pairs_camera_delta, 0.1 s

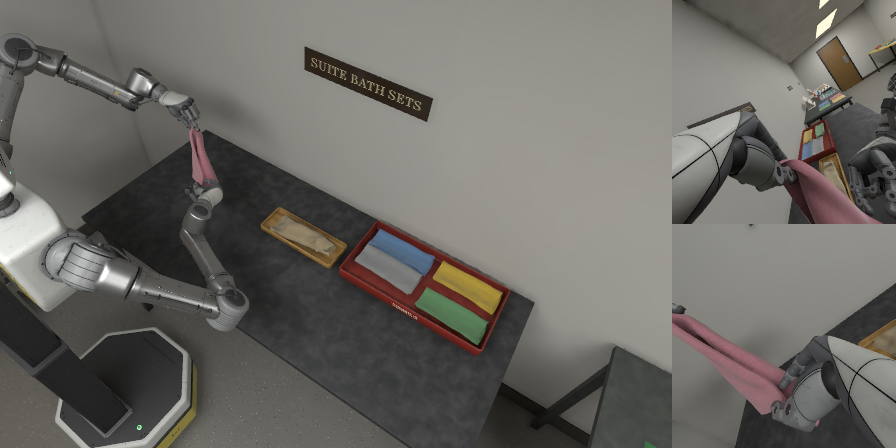R -498 -153 1635, -61 -42 67, 79 -34 51, 8, tips 16 33 133, 17 68 134, 7 47 79, -11 43 70. L -498 -339 1553, 41 72 56, -85 8 52, 0, tips 17 -42 136, 18 -58 136, 7 -48 68, -11 -47 60. Base. Camera 1433, 6 -64 -77

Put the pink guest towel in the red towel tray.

R: position x=-8 y=-5 z=+7 rotation rx=-0.1 ry=-0.2 rz=+0.2 grip=+3 thumb thumb_x=-1 thumb_y=-5 thumb_z=+1 index index_x=-1 index_y=+4 index_z=+1 middle middle_x=+0 middle_y=+0 middle_z=+2 ring ring_x=+0 ring_y=+0 ring_z=+1 | L: position x=+0 y=+0 z=+0 thumb thumb_x=+3 thumb_y=-28 thumb_z=-11 index index_x=+4 index_y=+25 index_z=-11 middle middle_x=+0 middle_y=+0 middle_z=+0 ring ring_x=+0 ring_y=+0 ring_z=+0 | base forward=+0 left=+0 turn_left=+0.0
